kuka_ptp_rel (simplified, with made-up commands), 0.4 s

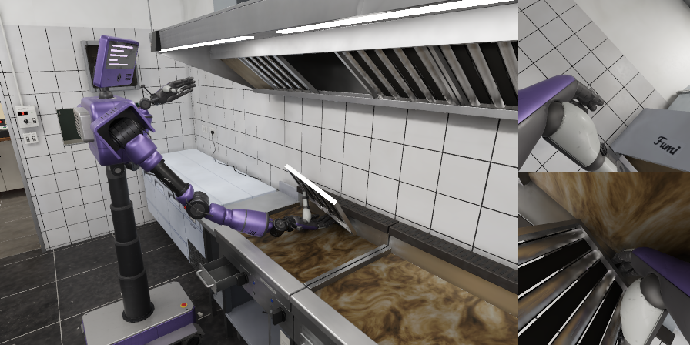R joints 32 11 24 39 -61 33 -129, 1035 -658 1031, 79 4 61, 61 -1 -79, 168, tips -39 -39 188, 40 228 190, 4 224 208, -27 226 194, -58 200 167. L joints 20 28 25 140 49 -53 82, 657 430 1706, 62 -77 16, -70 -63 -34, 168, tips 26 19 216, 37 -182 218, 7 -183 219, -22 -184 213, -49 -181 180. Torso joints 714. Camera -252 -1957 1845, 51 80 -32, 84 -55 -3

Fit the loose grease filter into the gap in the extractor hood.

R: PTP_REL {A1 -1.00, A2 -0.40, A3 0.08, A4 2.66, A5 0.57, A6 -0.09, A7 0.86}
R: SET_thumb({thumb_x 6.7, thumb_y 0.7, thumb_z 3.7})
R: SET_index({index_x 2.5, index_y -5.2, index_z 4.2})
R: SET_middle({middle_x 9.1, middle_y 8.5, middle_z -7.1})
L: PTP_REL {A1 -0.11, A2 0.01, A3 0.15, A4 0.09, A5 0.11, A6 0.02, A7 -0.01}
